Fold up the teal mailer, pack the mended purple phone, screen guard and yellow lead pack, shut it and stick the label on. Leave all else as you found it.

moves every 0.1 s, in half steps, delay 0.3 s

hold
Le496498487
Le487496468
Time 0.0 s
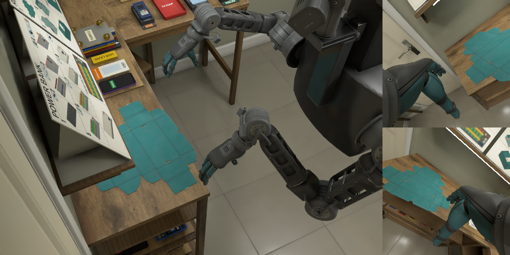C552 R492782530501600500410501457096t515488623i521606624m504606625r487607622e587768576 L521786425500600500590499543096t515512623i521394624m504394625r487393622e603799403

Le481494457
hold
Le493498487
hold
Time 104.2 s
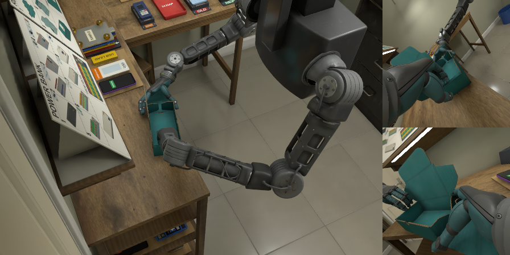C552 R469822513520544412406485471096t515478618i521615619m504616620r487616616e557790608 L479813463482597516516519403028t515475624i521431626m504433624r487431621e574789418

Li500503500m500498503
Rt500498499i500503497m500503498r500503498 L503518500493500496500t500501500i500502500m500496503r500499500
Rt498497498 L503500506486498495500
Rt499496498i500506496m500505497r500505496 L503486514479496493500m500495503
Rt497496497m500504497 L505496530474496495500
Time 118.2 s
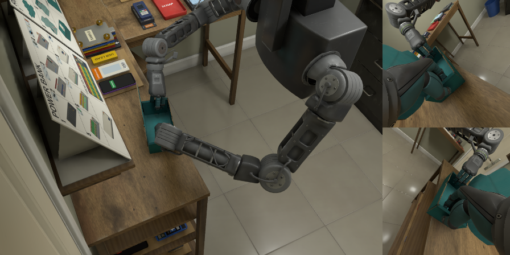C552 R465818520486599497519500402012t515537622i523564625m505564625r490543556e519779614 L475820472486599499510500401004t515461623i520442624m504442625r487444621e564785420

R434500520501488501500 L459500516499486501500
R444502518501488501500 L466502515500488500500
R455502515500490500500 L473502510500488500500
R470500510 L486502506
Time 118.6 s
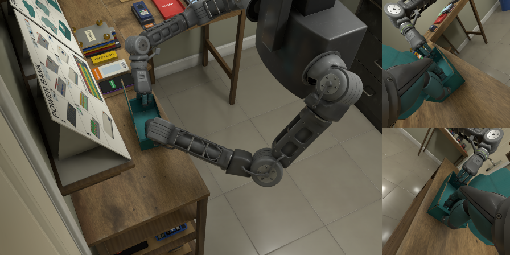C552 R452818523487599495530499404012t515537622i523564625m505564625r490543556e511777609 L466820476486599497521500402004t515461623i520441625m504442625r487444622e558783425

R489500506
hold
hold
L500500494
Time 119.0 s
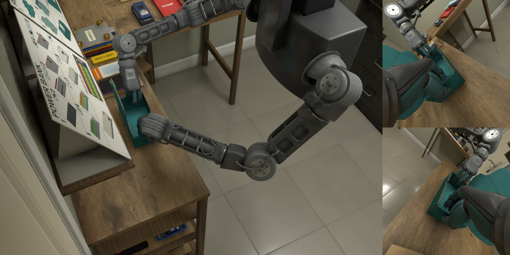C552 R442818525487599494536499407012t514537622i523564625m505564625r490543556e505776605 L460820480487599497528501404004t515460623i520441625m504442625r487444622e554782429

L501500493
R499502501 B500499500
R500502500 L504502490 B500498500
R500500500 L503502489 B500497500
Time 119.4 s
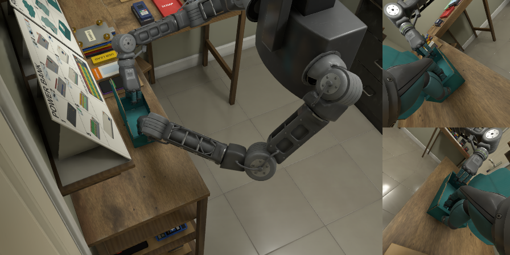C552 R442818525487599494536499407012t514537622i523564625m505564625r490543556e505776605 L460820480487599497528501404004t515460623i520441625m504442625r487444622e554782429

R500500497 L504502487 B500496500
R501500496 L505502486 B500495500
R504500493 L505502486 B500495500
R504502493 L507502484 B500494500
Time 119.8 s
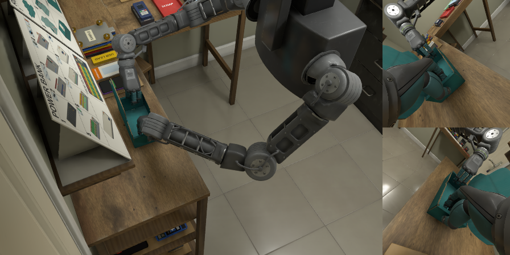C552 R442818525487599494536499407011t515537622i523564625m505564624r490543556e505776606 L460820480486599497528501404004t515460623i520441625m504442625r487444622e555782429

R504502490 L507500481 B500494500
R505500489 L507500481 B500493500
R505500489 L508502480 B500492500
R505500486i499487496 L510502479 B500491500
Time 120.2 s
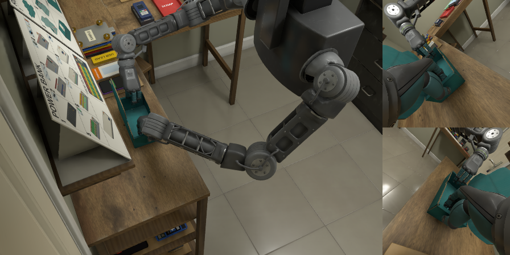C552 R442819525487599494536499407010t515538622i523562625m505563624r490543556e504777607 L460820480487599497528501404004t515460623i520441625m504442625r487444622e555782430

R507500484 L510500479t498479491m500506497r501506497 B500490500
R508500483500498500500t504521491i498486496m500486495 L510500479 B500490500
R510500481 L511500477 B500489500
R511500480 L511500474 B500488500
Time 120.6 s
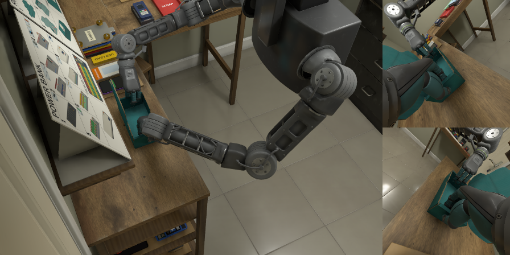C552 R442819525487599495536500407004t515540621i523559624m505560623r490543556e502778609 L460820479487599497528501404004t515461623i520441625m504442625r487444622e555783431

R511500480 L511500474 B500488500
R510500479 L511502474 B500488500
R511500477 L514502471 B500487500
R512500476 L515500470 B500486500
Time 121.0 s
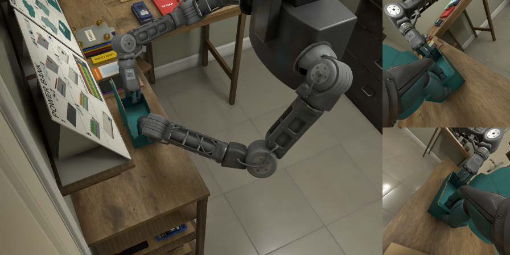C552 R442819525487599495537500407004t515540621i523559625m506559624r490543556e500779611 L460820479487599497528501404004t515461623i520442624m504442625r487444621e555783432

R512500476 L514500471 B500485500
R512502476 L512500470 B500485501
R512502473 L514500469 B500485501
R514500471 L515500467 B500485500
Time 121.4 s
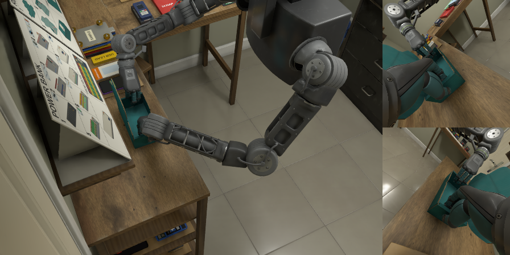C552 R442818525487599495537500407004t515540621i523559625m506559624r490543556e497780614 L461820479487599497528501404004t515461623i520442624m504442625r487444621e556784434

R514500471 L516500466 B500484500
R514502471 L515500467 B500484500
R514502471 L515500467 B499483500
R515502470 L516500466 B499483500
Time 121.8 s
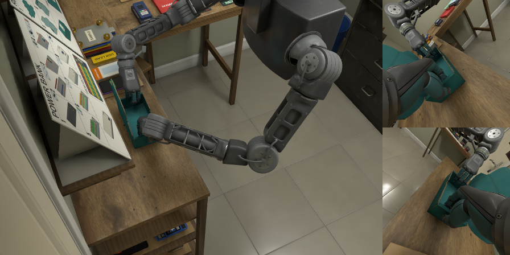C552 R442818525487599495537500407004t515540621i523559625m506559624r490543556e494781616 L460820479487599497528501404004t515461623i520442624m504442625r487444621e556784437

R516502471 L518502467 B500483500
R515502470 L515500464 B501483500
R515502470 L515498464 B500483500
R515502470 L518500464 B499483500
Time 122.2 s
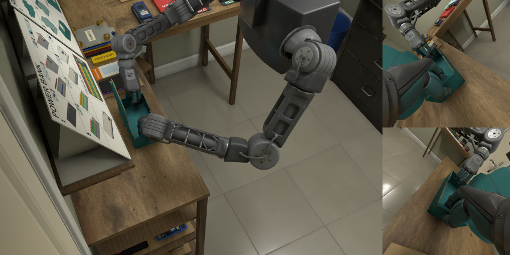C552 R442818525487599495537500407004t515540621i523559625m506559624r490543556e490783619 L461820479487599497529501404004t515461623i520442624m504442625r487444621e557784440

R518502470 L521502467 B500483500
R516502469 L518500464 B501482500
R514502469 L513498463 B500482500
R515502470 L516500466 B499482500
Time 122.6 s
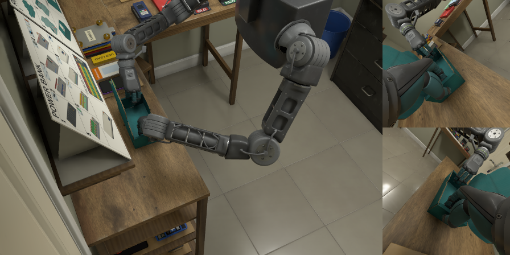C552 R442818525486599495537500407004t515540621i523559625m506559624r490543556e487784622 L461820479487599497529501404004t515461623i520442625m504442625r487444621e558784443

R518502470t503521490m500487493 L521502467 B500483500
R515502470 L516500466 B500483500
R514502469 L513498463 B500483500
R516502471e505510474 L516500466 B500483501
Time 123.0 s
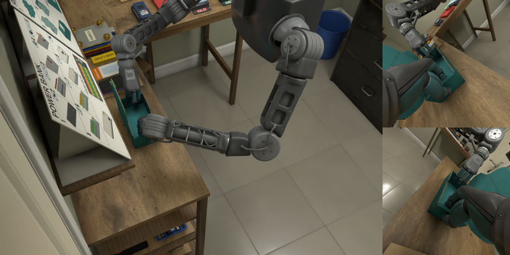C552 R442818525486599495537500407004t515540621i523559625m506559624r490543556e483786624 L461820479487599497529501404004t515461623i520442624m504442625r487444621e558783447

R515502473 L516500469 B500483501
R515504473 L518500467 B500484500
R514502471 L515500467 B500484500
R514502471 L515500467 B500484500
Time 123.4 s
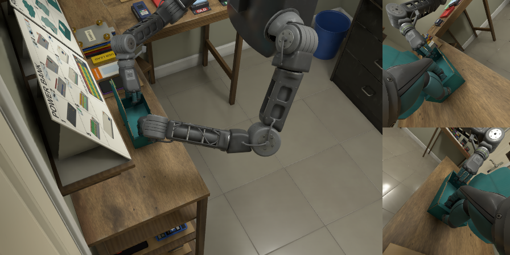C552 R442818525486599495537500407004t515540621i523559625m507559624r490543556e480787625 L461820479487599497529501404004t515461623i520442624m504442625r487444621e559782451

R514504474 L514500469 B500484500
R514504474 L515500470 B500485500
R512504476 L515500470 B500486500
R512504476 L514500471 B500486500
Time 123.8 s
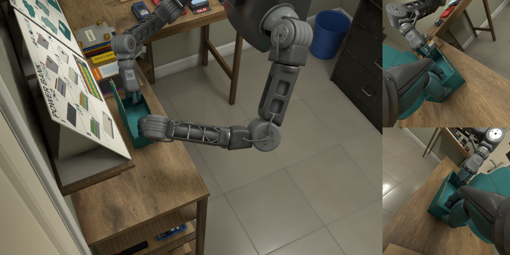C552 R442818525486599495537500407004t515540621i523559625m507559624r490543556e477788627 L461820479487599497529501404004t515461623i520442624m504442625r487444621e559781455

R514504477 L514500471497500500500 B500486500
R512504479 L512500473 B500487500
R511504480 L512500476 B500488500
R511504480 L512500476 B500488500
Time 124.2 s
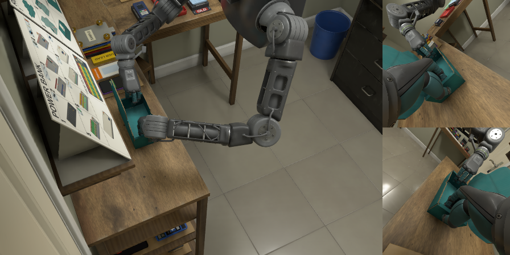C552 R442818525486599495537500407004t515540621i523559625m507559624r490543556e474788628 L461820479487599497529501404004t515461623i520442625m504442625r487444621e559780458

R510504481 L512500476 B500489500
R510504481 L511500477 B500489500
R508504483 L512500479 B500490500
R508504486 L511500480 B500491500
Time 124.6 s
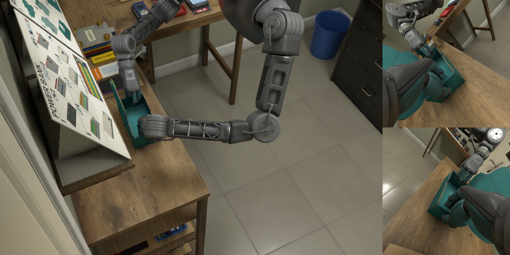C552 R442818525486599495537500407004t515540621i523559625m507559624r490543556e472788629 L461820479487599496529500404004t515461623i520442624m504442625r487444621e559779462

R508504486 L510500481 B500491500
R507504487 L508500483 B499492500
R507504490 L507500484 B499493500
R508504491 L508500486 B500494500
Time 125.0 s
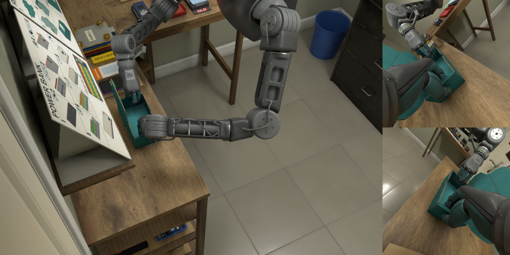C552 R442818525486599495537500407004t515540621i523559625m507559624r490543556e470788630 L461820479487599496529500404004t515461623i520441625m504442625r487444621e559778464

R505504491 L505500486 B501494500
R504504493 L504500487 B500495500
R503504494 L504500490 B499496500
R504504496 L507500493 B500497500
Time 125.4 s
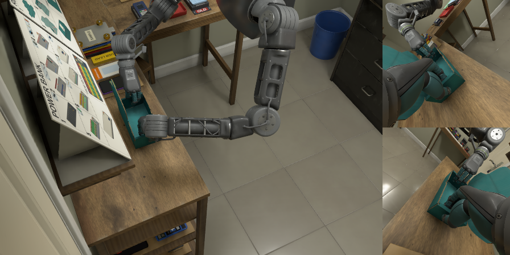C552 R442818525486599495537500407004t515540621i523559625m507559624r490543556e469788630 L461820479487599496529500404004t515461623i520441625m504442625r487444621e559778466

R503504497 L504500493 B501497500
L501498493
hold
R501504501
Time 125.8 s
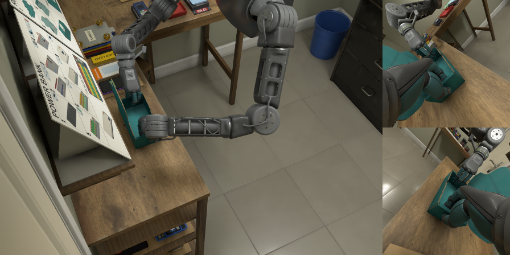C552 R442818525486599495537500407004t515540621i523559625m507559623r490543556e468788631 L461820479487599496529500404004t515461623i520442624m504442625r487444621e559777468

hold
hold
R500500500 L500506500
R499502499500498500500t503516493i499491496m498490495 L500512500
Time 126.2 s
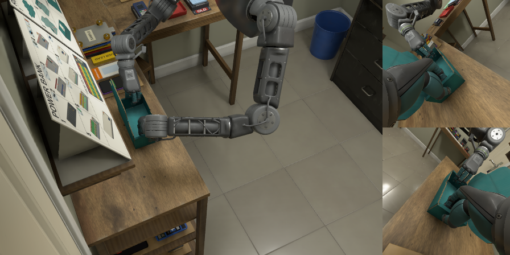C552 R442818524486599495537500407004t515540621i523559625m507559624r490543556e468788631 L461820479487599496529500404004t515461623i520441625m504442625r487444621e558777468

R499502499500496500500t501506498i500497499m499496499 L500510500t499479491m500504498
R500502497t500499500i500501500m500501500
R499504496501498499500t500497500i499503500m501503500
R499504496500496497500t500501500i499501500m501501500
Rt500499500i500502500m501502500
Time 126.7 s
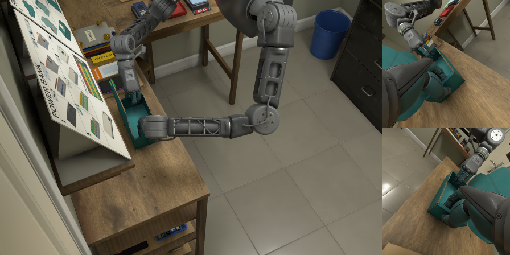C552 R442818524486599494538500407005t515539622i523559625m507559624r490543556e468788630 L461821479486599496529500404004t515461623i520442624m504443625r487445621e558777468

R499496499t500494500i500506500m500504500r500499502
R492462500497498500500t499490501i501506500m499505501r500498506
R485430505494498497500t499491502m499504501r500498508
R479446516483496492500t500495502i501502501m499503501
